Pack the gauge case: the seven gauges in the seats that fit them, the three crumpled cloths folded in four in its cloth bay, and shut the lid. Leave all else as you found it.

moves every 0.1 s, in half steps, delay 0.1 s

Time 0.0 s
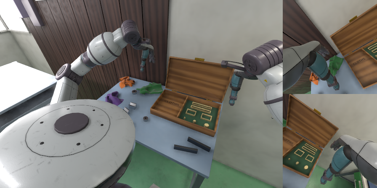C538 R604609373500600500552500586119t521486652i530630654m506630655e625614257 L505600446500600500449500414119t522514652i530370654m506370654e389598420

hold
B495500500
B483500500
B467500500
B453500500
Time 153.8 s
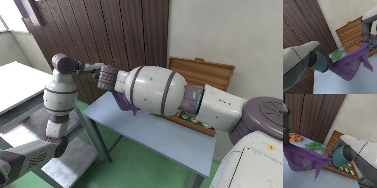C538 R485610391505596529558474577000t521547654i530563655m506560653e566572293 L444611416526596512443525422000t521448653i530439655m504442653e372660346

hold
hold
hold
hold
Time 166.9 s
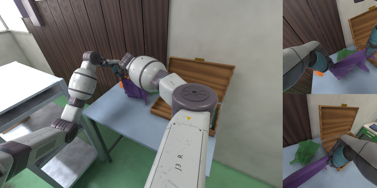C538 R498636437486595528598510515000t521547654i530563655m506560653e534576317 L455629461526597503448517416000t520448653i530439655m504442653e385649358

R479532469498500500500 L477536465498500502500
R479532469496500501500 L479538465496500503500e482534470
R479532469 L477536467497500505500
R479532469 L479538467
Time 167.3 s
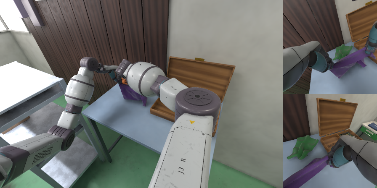C538 R494643431486595527598510515000t521547654i530563655m506560653e537579315 L451637453524597502448515416000t520448653i530439655m504442653e380656352

R479530469498500500500 L477536467498500502500
R479530469496500501500 L477536467498500502500
R480530471 L477536467498500502500
R480532471 L479536467498500502500
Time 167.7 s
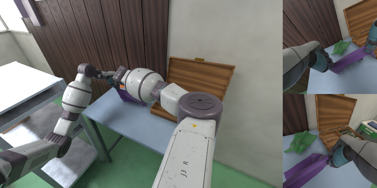C538 R489649424486596526598511515000t521547654i530563655m506560653e539582314 L446644446523597501448513416000t520448653i530439655m504442653e375662345

R479532469498500498500e503524495 L479538467496500503500
R481532468 L477536467
R479532469496500501500 L477536465499500504500
R479530469 L477536465499500504500
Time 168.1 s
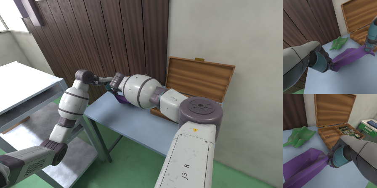C538 R486655418487596525598510515000t521547654i530563655m506560653e539586313 L442651440522598500448512415000t520448653i530439655m504442653e371666340

R477528467 L477534465497500505500
R479526467498502498500 L477532465497500505500
R479526467 L477532463497500505500
R477524465496500499500 L475532463497500505500
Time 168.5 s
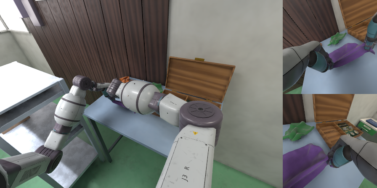C538 R481661411487596524599510514000t521547654i530563655m506560653e540590313 L437659432518598499448509415000t520448653i530439655m504442653e364671331

R477526465 L475532463497500505500e479518465
R477526465 L477530463497500506500e481516464
R477526465496500501500 L477532463497500506500e479516465
R477522467 L477530463497500506500
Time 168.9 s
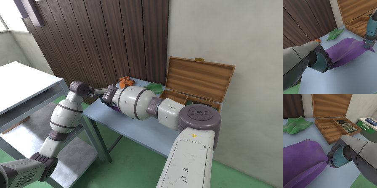C538 R476666403487597522599510514000t521547654i530563655m506560653e540593312 L431665424515599497448506415000t520448653i530439655m504442653e360674323

R477526465 L474532461
R477526465498502498500 L475530463497500505500
R479526465 L477532463497500506500
R479524467496500501500 L477530465
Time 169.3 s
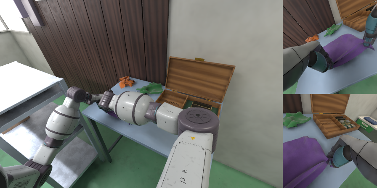C538 R471672396488597521599509513000t521547654i530563655m506560653e539596312 L426671416511599496448502415000t521448653i530439655m504442653e354677315

R484520472 L480526471499500504500
R487514480498500500500 L485518478
L492508489498500502500
R497502496 L497504496
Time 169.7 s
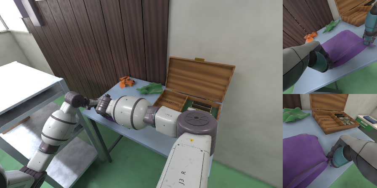C538 R468675392488597520599510513000t521547654i530563655m506560653e539598312 L423675411510599495448501415000t521448653i530439655m504442653e351678310

R500500500
hold
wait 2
Rt504532486i499479490m501495496 Lt505469486i498519492m502505497
Rt502512494i500497497m500509499 Lt502491495i499500499m501491500
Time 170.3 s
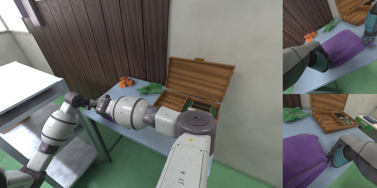C538 R468675392488597520599510513000t521547654i530563655m506560653e539598312 L423675411509599494448500415000t521448653i530439655m504442653e351678310

Rt501487500i500518500m500517501 Lt501515499i500483501m500479501
Rt501478500i501524499m500522501 Lt500522501i500480500m500476502
Rt501474501i500525499m500518501 Lt501524502i500478500m501483501
R500502500t500486500i500513500m500513501 Lt500516500i499485499m501486500
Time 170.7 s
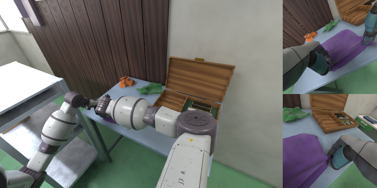C538 R468675392488597520599510513026t521534653i530582655m506580654e539598312 L423675411509599494448500415021t521462653i531422655m505421655e351678310

Rt500496500i500503500 Lt500507500
Rt500501500 L500502500m500495500
Lt500501500i500499500
hold
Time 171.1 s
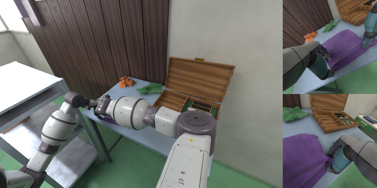C538 R468675392488597520599510513043t522526653i530590654m506589655e539598312 L423675411509599495448500415042t521473653i530411654m506411654e351678310

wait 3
R500502500 L500502500
hold
R500504500 L500502500
L500502500
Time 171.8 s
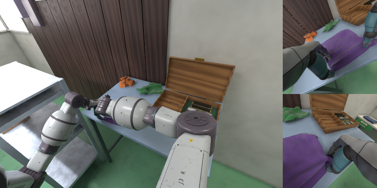C538 R468675392488597520599510513042t522526653i530589654m506589655e539599312 L423676411509599494448500415042t521473653i530411654m506411654e351678310

hold
R500502500 L500502500
R502504500
L500502500
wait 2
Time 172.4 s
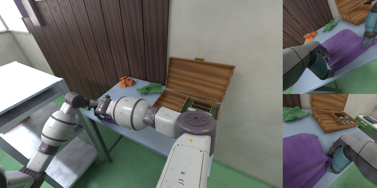C538 R469676392488597520599510513042t522526653i530589654m506588654e539599312 L423676411509599494448500415042t521473653i530411654m506411654e351678310

Rm500502500
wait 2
R500486500 L500488502
R502468500m500502501 L500474502
R504448501500498500500 L501456506
R508442503500494498500m500499500 L499448510
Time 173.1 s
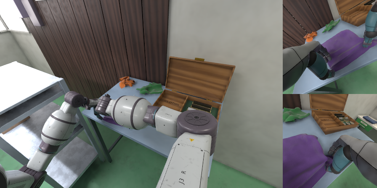C538 R469672392488597520599510513043t522526653i530589654m506590654e540596312 L423673411509599495448500415042t521473653i530411654m506411654e351677313

R516446510499484496500m500499500 L503448522500500502500
R523460517499474496500 L507458535e517480550
R527470522499468496500 L509468547501500504500e521480552
R529474522499466496500 L510472555503500504500
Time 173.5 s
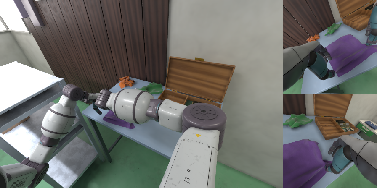C538 R472662394488598518596507526042t522526653i530589654m506589654e545587310 L424663417508600495448500415042t521473653i530411654m506411654e354673323

R529472522499468496500 L512472555503500504500
R527472522499468496500 L512470555503500504500
R527472522501468496500 L510470555503500504500
R527472522502468498500 L510472555503500504500
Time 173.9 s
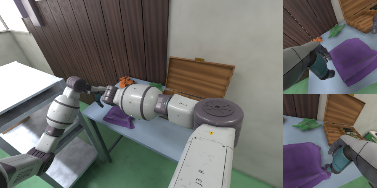C538 R477657398487598514589505545042t522526653i530589654m506589655e549582307 L426658427506600496448499415042t521473653i530411654m506411654e356669331

R529472522500468498500 L512472555
R527472522499468496500 L512472555504500501500
R527472522501468496500 L512472555505500503500
R525472523502468498500 L512472555505500503500
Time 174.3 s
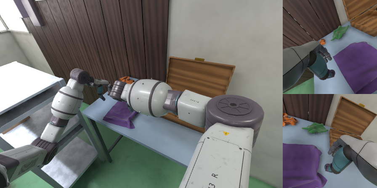C538 R483651402488599511576502565042t522526653i530589654m506589655e555577303 L428652439504600497448499415042t521473653i530411654m506411654e360662341

R529474522500468498500 L510472555505500503500
R527474520500470498500 L509474553
R523478517502476498500 L508478543502500502500
R516484512502482498500 L506482531502500502500
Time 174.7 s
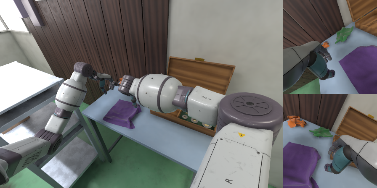C538 R489645407488599508558501582042t522526653i530589654m506589655e561572298 L430646451501600499447499415042t521473653i530411654m506411654e366653352

R507492507 L502490518
R503494504500496500500 L501496506
hold
hold
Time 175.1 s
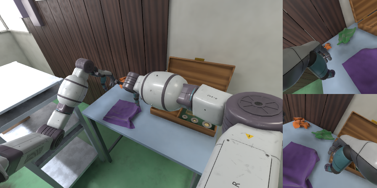C538 R491644408489599507552500585042t522526653i530589654m506589655e562571298 L430644454500600499447499415042t521473653i530411654m506411654e367652353

R497506494500494500500t500501500i500499500m500498500 L499504492t500498500i500501500m500501500
R493510491500486498500t500505500i500496500m500495500 L498508482500502500500t500495500i500504500m500504500
R488516484502476498500 L496514468500506500500m500504500e489520479
R483516480501470496500t499500500i500499500m500499500 L492516461500508500500i500504500e486524474
